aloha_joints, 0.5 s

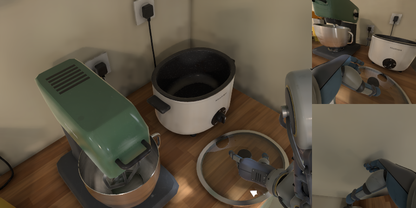R joints 70 -25 -6 142 97 30 -3, 408 -440 453, 99 -13 -7, -15 -89 -43, 81, tips 13 -10 103, 18 89 104, 3 90 105, -11 90 102. L joints -33 44 23 140 45 -76 58, 567 -163 108, 54 -65 -54, -77 -64 0, 51, tips 13 4 104, 13 -83 105, 5 -37 62, -9 -34 55. Torso joints 610. Camera 381 275 758, 56 -43 -71, -66 -75 -7
[-0.571, 0.763, 0.395, 2.438, 0.788, -1.332, 1.009, 0.63, 0.013, 0.004, 0.104, 0.013, -0.083, 0.105, 0.005, -0.037, 0.062, -0.009, -0.034, 0.055, 1.214, -0.440, -0.108, 2.475, 1.687, 0.523, -0.057, 1.00, 0.013, -0.010, 0.103, 0.018, 0.089, 0.104, 0.003, 0.090, 0.105, -0.011, 0.090, 0.102, 0.610]

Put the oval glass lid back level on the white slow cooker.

[-0.582, 0.818, 0.383, 2.399, 0.774, -1.347, 1.015, 0.44, 0.013, -0.007, 0.104, 0.013, -0.074, 0.105, 0.005, -0.036, 0.063, -0.009, -0.034, 0.055, 1.214, -0.440, -0.108, 2.475, 1.687, 0.523, -0.057, 1.00, 0.013, -0.010, 0.103, 0.018, 0.089, 0.104, 0.003, 0.090, 0.105, -0.011, 0.090, 0.102, 0.610]
